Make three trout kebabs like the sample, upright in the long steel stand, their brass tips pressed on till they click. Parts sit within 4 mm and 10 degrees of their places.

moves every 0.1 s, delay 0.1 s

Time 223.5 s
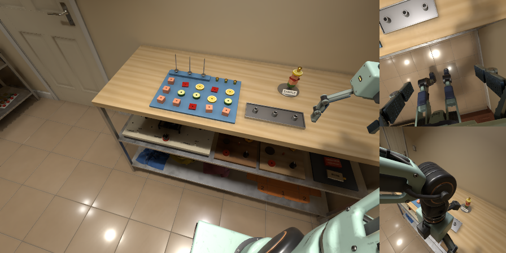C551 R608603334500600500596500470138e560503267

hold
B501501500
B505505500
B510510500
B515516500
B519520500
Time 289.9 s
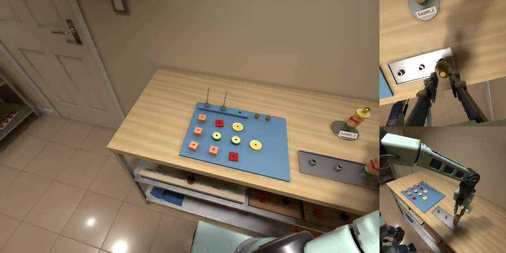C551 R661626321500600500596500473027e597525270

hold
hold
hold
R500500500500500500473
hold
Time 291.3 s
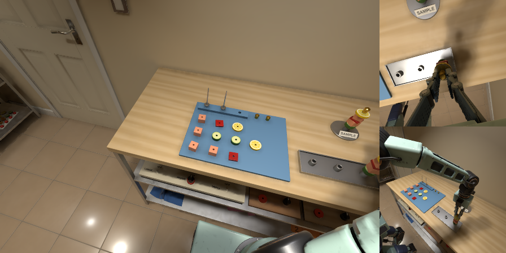C551 R661627321500600500596500473017e597525271

hold
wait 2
R500502500
R500503500
hold
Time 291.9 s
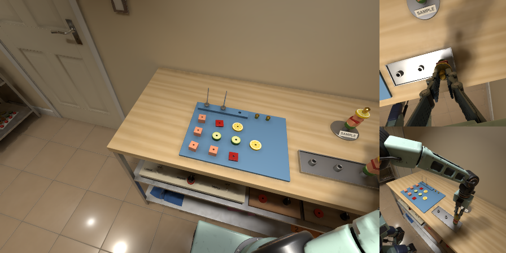C551 R661627321500600500596500473017e597525271

R500500500
hold
hold
R500500500500500500513
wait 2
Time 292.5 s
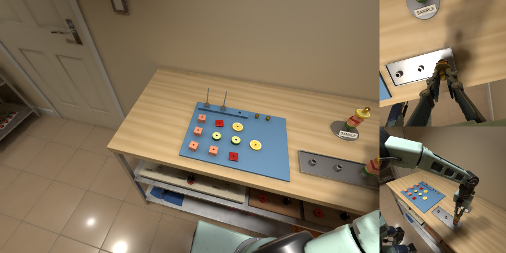C551 R661627321500600500596500473024e598525271

hold
R499493500
R497482501
R487479508
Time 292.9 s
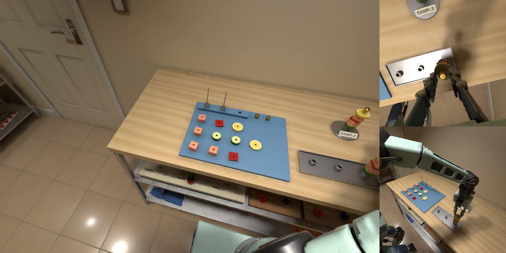C551 R661626321499600500596501473030e597525270

R471487519
R459495528e483488506
R455499530
R454501530
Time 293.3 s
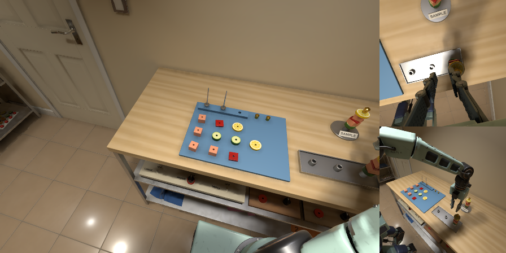C551 R651620329500600500596500473030e591520272

R454501531
R454501531
R454501530
R454501530
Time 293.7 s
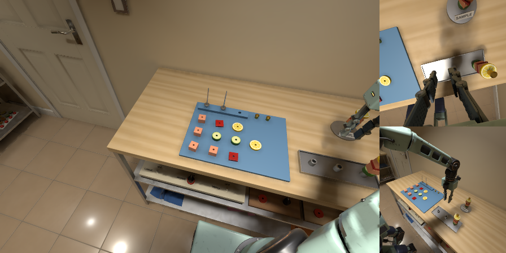C551 R631621342500600500596500473030e583516277

R455500530
R455500530
R455501530
R454501530
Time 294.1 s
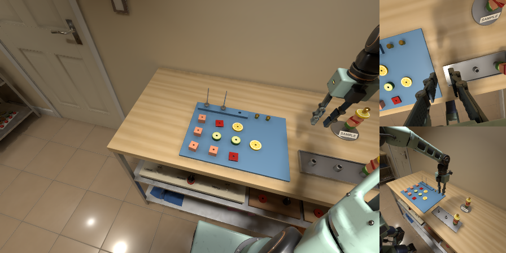C551 R609621357500600500596500473030e575515285

R454501530e491504515
R454500530
R455500530
R454501531
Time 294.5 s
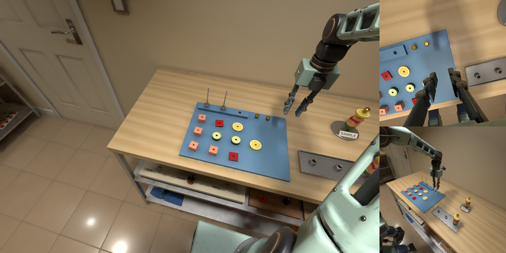C551 R589621370500600500596500473030e570517293

R455501530
R454501530
R454500531
R454501530
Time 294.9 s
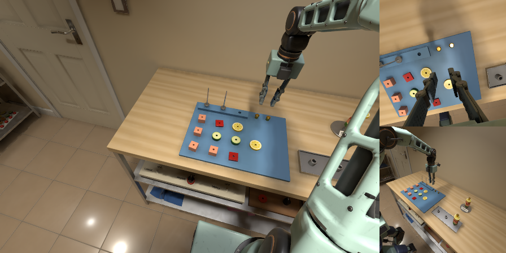C551 R572621382500600500596500473030e566520300

R456501530
R455501530
R456501529
R462500525
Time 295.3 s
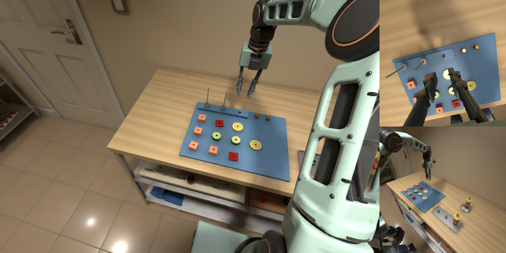C551 R550622397500600499596500473030e555529314

R472500518
R484500511
R494500505
hold
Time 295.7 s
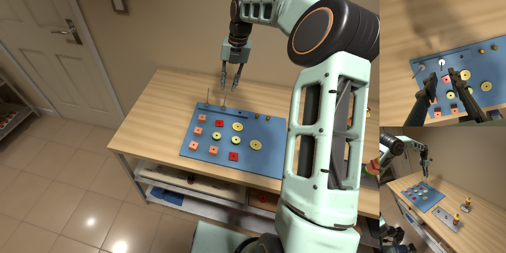C551 R540622404500600500596500473030e551534319

hold
hold
R500510500500500500490e505503501
R501521500
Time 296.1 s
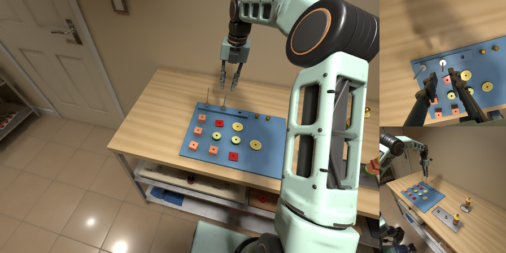C551 R540622404500600500596500473030e551534319

R501531501
R501533501
R500526500
R500516500
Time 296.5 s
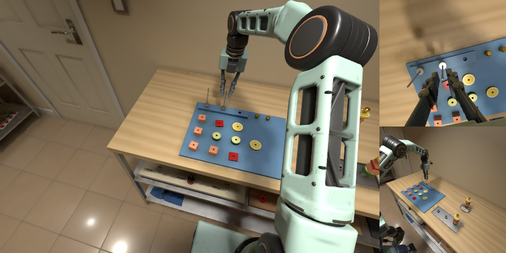C551 R540633404500600500596500473020e553538322

hold
R500502499
R500500500
hold
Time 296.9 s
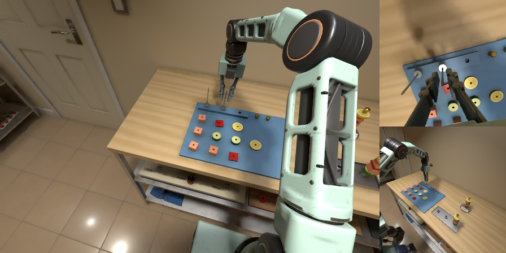C551 R540638404500600500596500473020e553539322

R500500500500500500480
hold
hold
hold
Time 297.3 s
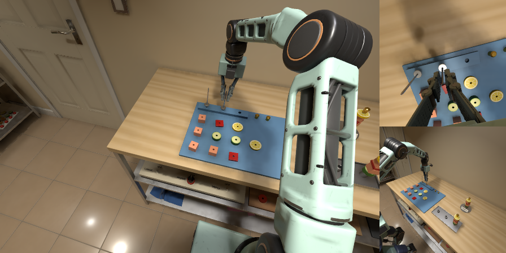C551 R540638404500600500596500473004e553539322

hold
hold
R500498500
R502488499
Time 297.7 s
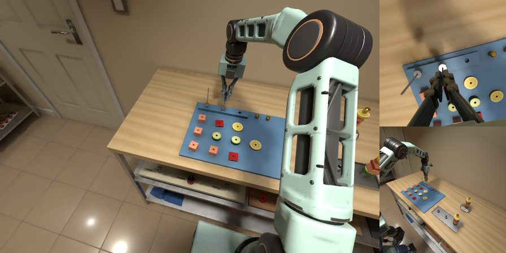C551 R540638404500600500596500473003e553539322

R506478496
R521478485
R536485475
R544493470
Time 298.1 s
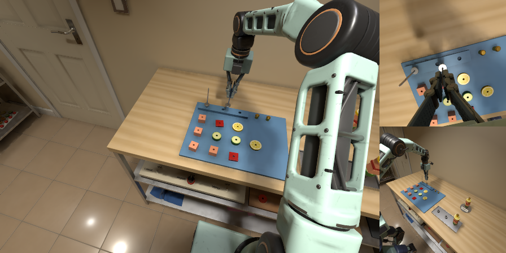C551 R546630400500600500596500473003e555534318

R545498468
R544500468
R545500469e521486475
R544500469
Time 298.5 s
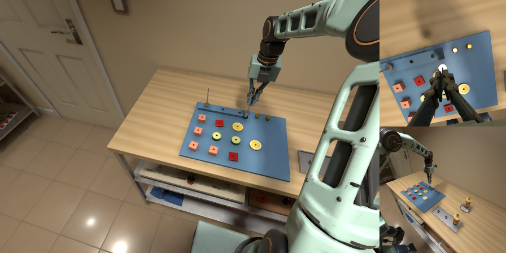C551 R568629384500600501596500473003e566523304

R545500469
R545500469
R545500469
R545500468
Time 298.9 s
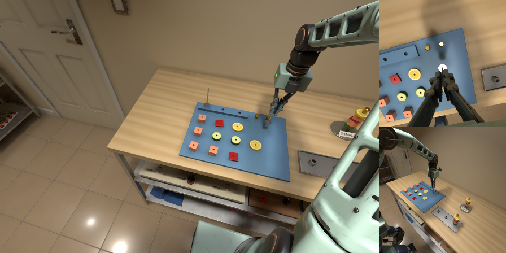C551 R584629372500600500596501473003e571520296

R545500468
R545500468
R545500469
R545500469
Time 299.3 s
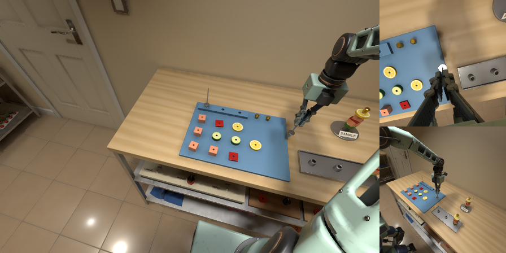C551 R606629356499600500596501473003e577517285

R545500469e516501482
R544500469
R544500468
R544500469
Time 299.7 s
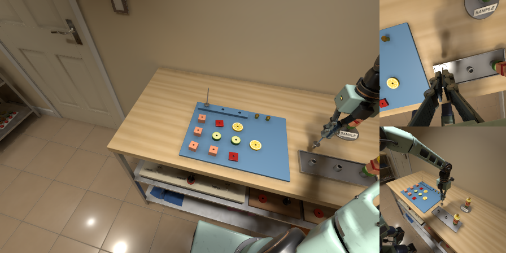C551 R623629344499600500596501473003e582517279

R543500470
R533500477
R522500484
R511500493
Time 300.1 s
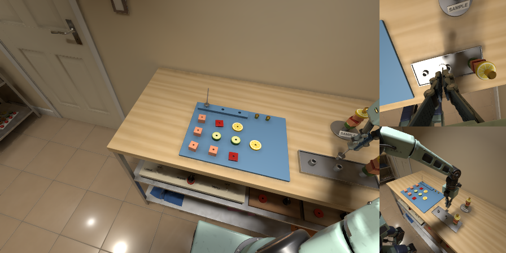C551 R640629332499600500596501473003e589519273

R503500498
hold
hold
R499502494
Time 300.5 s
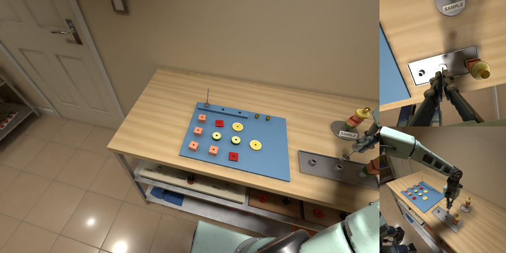C551 R641629332500600500596500473003e589519273

R498504489
R498506490
R498507493
R499508497
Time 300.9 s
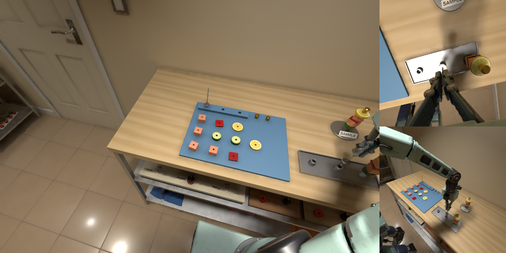C551 R640632328500600500596500473003e589518272

R500509499
R500510500
R500511500
R500510500
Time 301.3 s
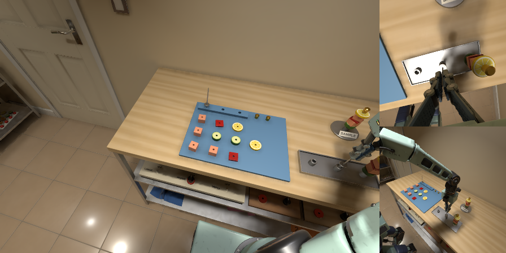C551 R640636327500600500596500473003e590519272

R500508500
R500505500
hold
hold
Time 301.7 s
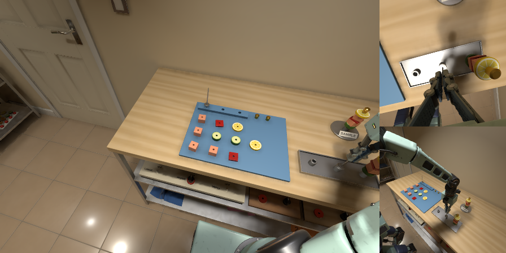C551 R640639327500600500596500473003e591520273

hold
R500500500500500500540
R500500500500500500540
R500500500500500500540
R500500500500500500537
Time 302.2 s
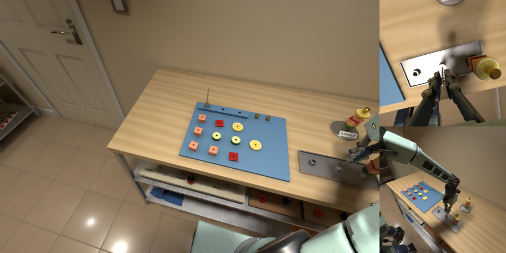C551 R640639327500600500596500473017e591520273

hold
hold
hold
hold
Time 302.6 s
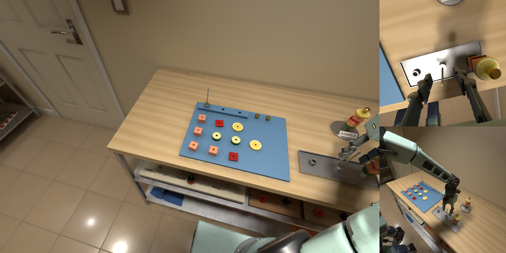C551 R640639327500600500596500473053e591520273

R500493500
R500482500
R495470502
R487462505
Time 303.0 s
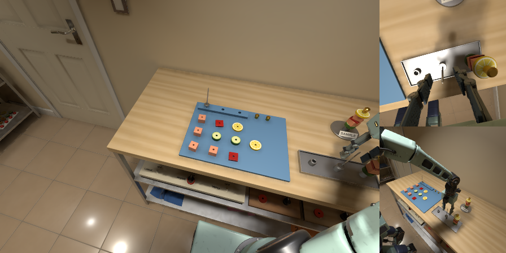C551 R640634327500600500596500473054e588517272

R474468509
R460487513e480487498
R453504516
R452511517
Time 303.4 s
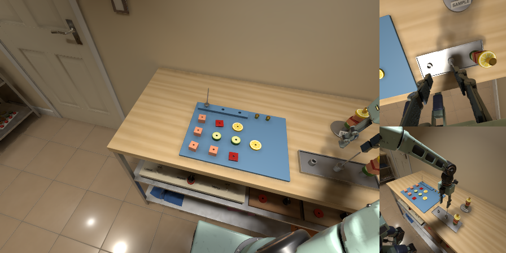C551 R626624332500600500596500473054e579512271

R451514517
R452515516
R452516516
R452516517
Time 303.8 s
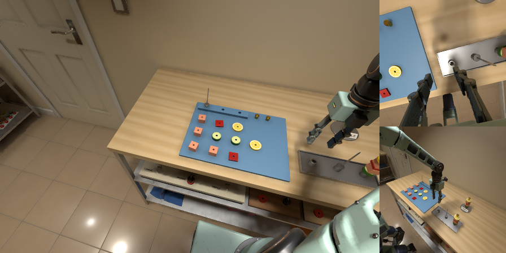C551 R608629338500600500596500473054e574510274

R452515517
R452515516
R452516516
R453516516
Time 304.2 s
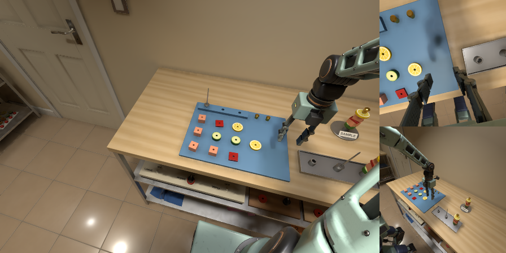C551 R585637347500600500596500473054e568511283

R451516516e493506518
R452516517
R452516516
R454515516
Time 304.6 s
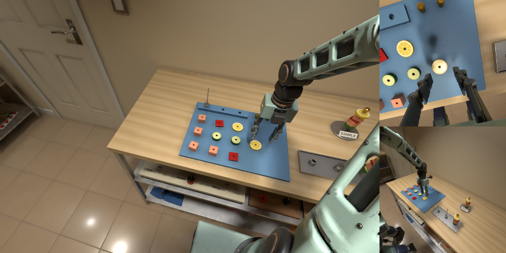C551 R567643353500600499596500473054e565513289

R460513514
R471509510
R483505506
R493502502
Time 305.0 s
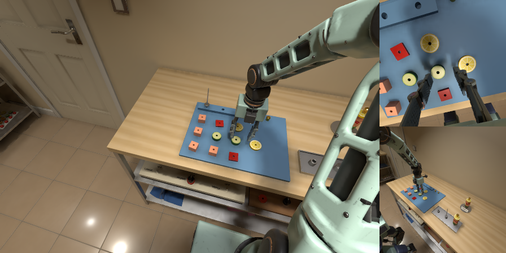C551 R550649359500600499596499473054e559516298

hold
hold
hold
R500508500
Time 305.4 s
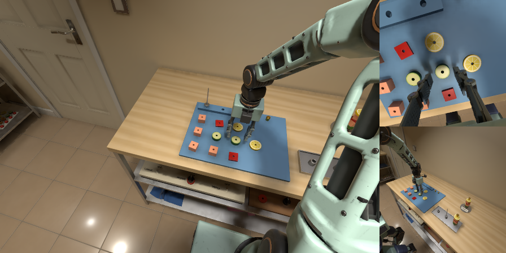C551 R548649360500600500596500473054e559517299

R500516500
R500516500
R500512500
R500506500
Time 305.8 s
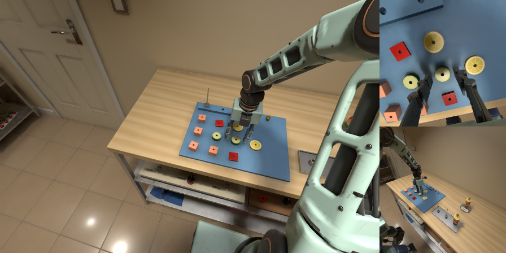C551 R548654360500600500596500473054e559519302

hold
hold
hold
R500500500501500500483
hold
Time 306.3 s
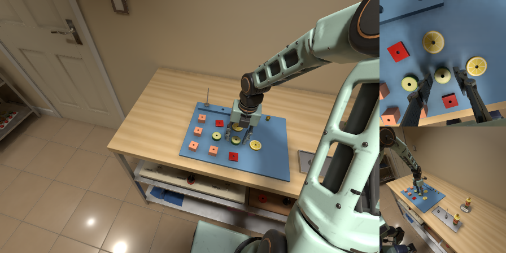C551 R548656360500600500596500473054e559520303

hold
hold
hold
hold
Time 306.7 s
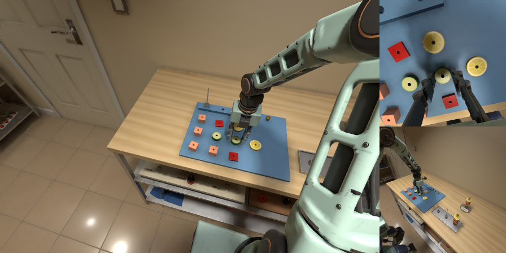C551 R548656360500600501596500473038e559520302

R503495499
R508485498
R520478494
R535478490
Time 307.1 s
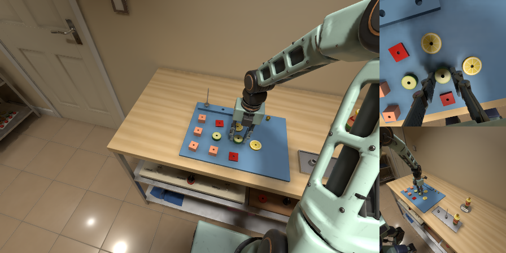C551 R552650358500600501596500473038e560517298

R546480487
R549482486
R550483486499500500500
R549483486e516496480
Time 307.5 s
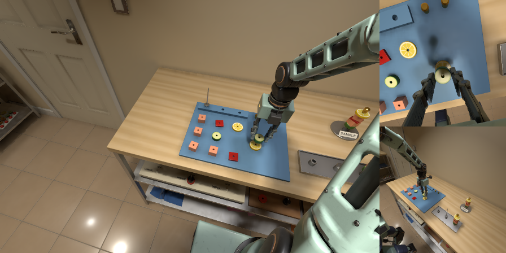C551 R572642353500600501596501473038e566513288

R550483486
R550483485
R549483486
R549483487
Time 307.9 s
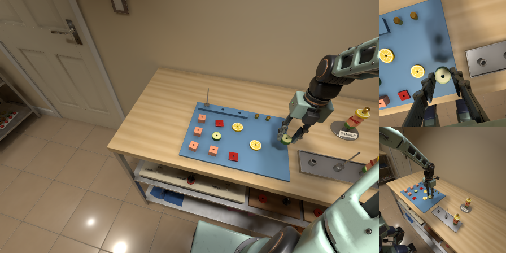C551 R594634346499600500596501473038e572511279

R550484486
R550484485
R549483486
R549484486
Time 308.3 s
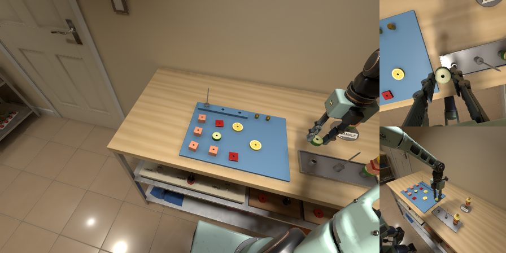C551 R615627340499600500596501473038e577512275

R550485486e518507491
R550487486
R543491487
R532495491
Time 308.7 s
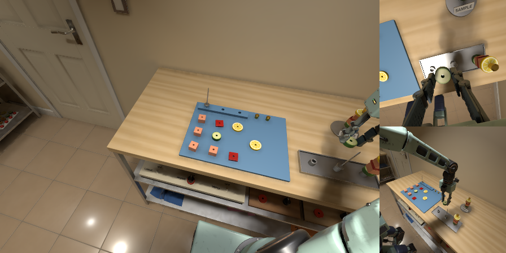C551 R636621334499600500596501473038e585516272

R519497495
R507499498
hold
hold
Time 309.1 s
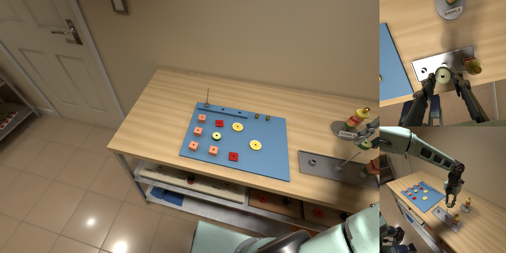C551 R641621332499600500596501473038e587517271

hold
R499502495
R498505490
R497507489
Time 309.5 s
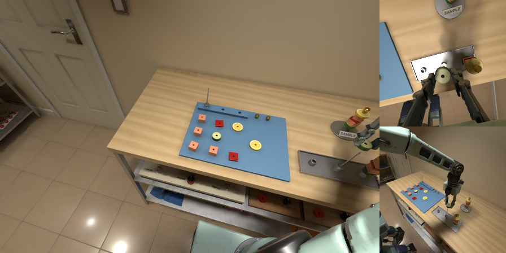C551 R640622330500600500596500473038e587516270

R498508492
R499509496
R500511499
R500518500
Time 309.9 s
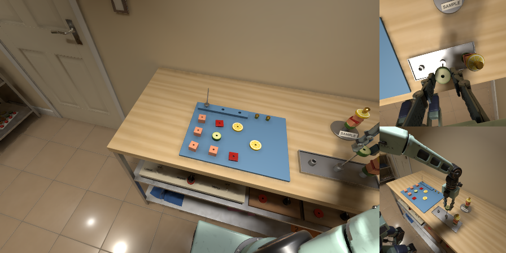C551 R640626328500600500596500473038e587516270

R500524501
R500529500
R500532500
R500533500
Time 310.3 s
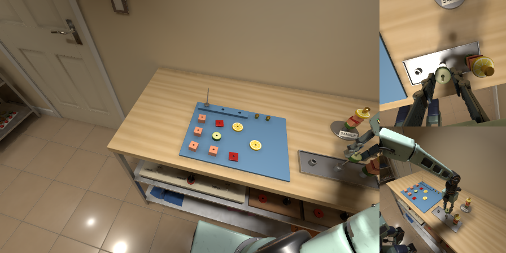C551 R640638328500600500596500473038e591520273

R500531500
R500525500
R500516500
R500507500
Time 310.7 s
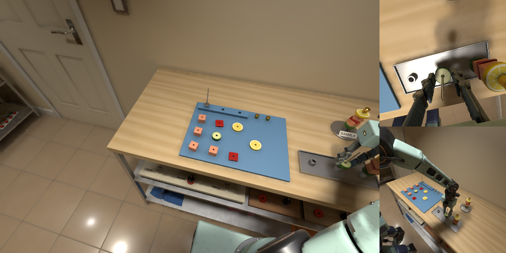C551 R640648328500600500596500473038e595524275

hold
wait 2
R500500500
R500500500500500500512
hold
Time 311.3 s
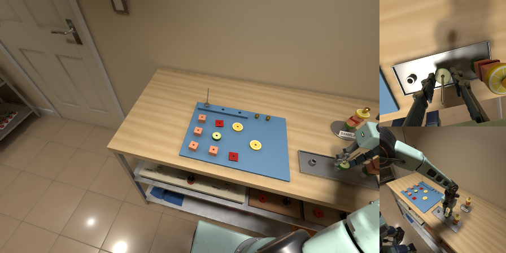C551 R640649328500600500596500473038e595525276

hold
hold
hold
hold
R500493500
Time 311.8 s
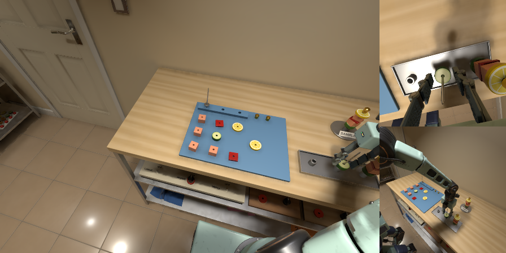C551 R640649328500600500596500473050e595525276

R500481500
R500466500e490487489
R500453500e485484486
R493451501
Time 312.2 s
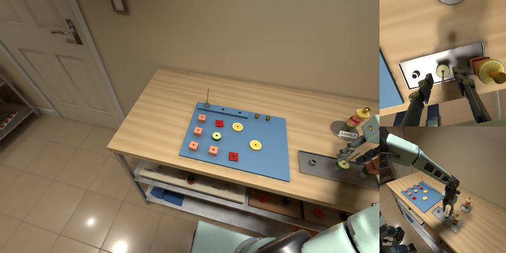C551 R640636328500600500596500473050e590519272

R479457503
R464473506
R453491508
R447505508
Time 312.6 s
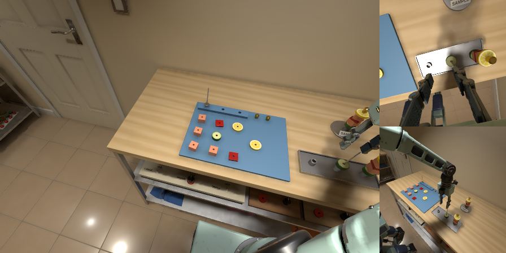C551 R626623330500600501596500473050e579511269

R446511508500501500500
R446512508
R446512508500501501500
R447512508
